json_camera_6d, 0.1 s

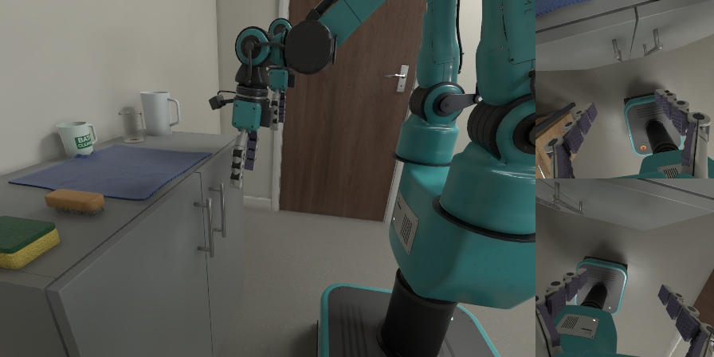R 31 -163 848, -3 93 38, 19 -36 91, 116. L -55 -9 607, -13 91 39, 18 -36 91, 100. Camera 1044, 3 -93 -37
{"right": {"position": [0.031, -0.163, 0.848], "rotation": [-0.982, -0.094, 0.162, 0.185, -0.364, 0.913], "gripper": 0.116}, "left": {"position": [-0.055, -0.009, 0.607], "rotation": [-0.974, -0.195, 0.118, 0.183, -0.362, 0.914], "gripper": 0.100}}

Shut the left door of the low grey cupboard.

{"right": {"position": [0.030, -0.163, 0.848], "rotation": [-0.982, -0.096, 0.161, 0.185, -0.364, 0.913], "gripper": 0.116}, "left": {"position": [-0.045, -0.017, 0.601], "rotation": [-0.974, -0.191, 0.121, 0.184, -0.362, 0.914], "gripper": 0.100}}
